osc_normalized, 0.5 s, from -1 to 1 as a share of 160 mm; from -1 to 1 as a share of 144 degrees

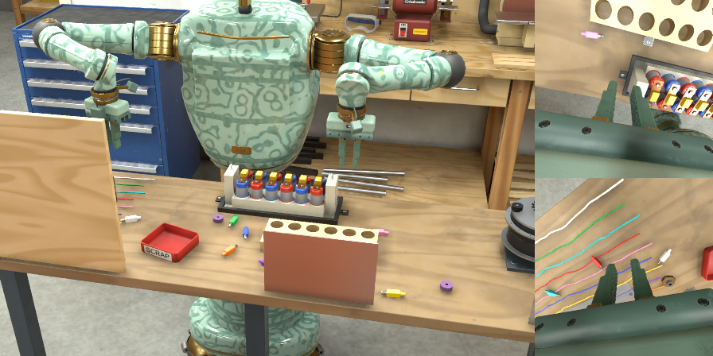R 353 -297 173, 0 0 -100, 29 96 0, 21. L 347 326 176, 0 0 -100, 0 -100 0, 21. Base. Camera 1770 442 917, -85 -19 -49, -21 98 -1

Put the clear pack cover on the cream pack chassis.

[0.433, -0.504, -0.258, -0.001, -0.002, -0.193, 0.62, 0.000, 0.000, 0.000, 0.000, 0.000, 0.000, 0.62, 0.000, 0.000, 0.000]
